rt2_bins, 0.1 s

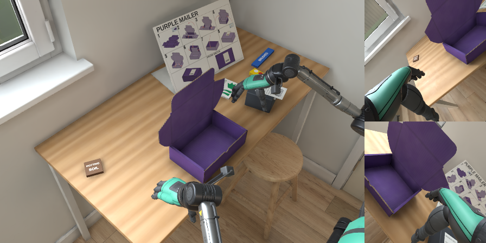R 604 -207 148, 0 -1 -100, 96 29 0, 96, tips 15 -12 123, 21 104 125, 4 106 125, -12 107 121, -28 104 102. L 518 272 155, 0 -1 -100, -99 11 0, 96, tips 15 12 123, 21 -106 124, 4 -106 125, -12 -106 121, -28 -104 102. Base. Camera 188 633 1014, 45 -51 -73, -75 -66 0

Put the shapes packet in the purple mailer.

0 128 128 128 128 128 128 0 128 128 128 128 128 128 128 128 128 128 128 128 128 128 128 128 128 128 128 128 128 0 128 128 128 128 128 128 128 128 128 128 128 128 128 128 128 125 112 133
